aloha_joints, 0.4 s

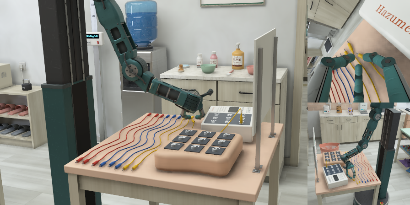R joints -9 14 54 82 -95 67, 365 257 41, -19 67 -71, 20 -68 -70, 21, tips 0 -19 152, 17 10 152, -16 9 153. Torso joints 794. Base. Camera 912 -1449 552, -39 89 -24, 92 39 -4
[-0.153, 0.248, 0.938, 1.434, -1.652, 1.172, 0.14, 0.000, -0.019, 0.152, 0.017, 0.010, 0.152, -0.016, 0.009, 0.153, 0.794, 0.000, 0.000, 0.000]

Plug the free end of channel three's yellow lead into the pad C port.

[-0.174, 0.407, 0.520, 1.444, -1.659, 0.918, 0.15, 0.000, -0.019, 0.152, 0.017, 0.010, 0.153, -0.016, 0.010, 0.153, 0.794, 0.000, 0.000, 0.000]
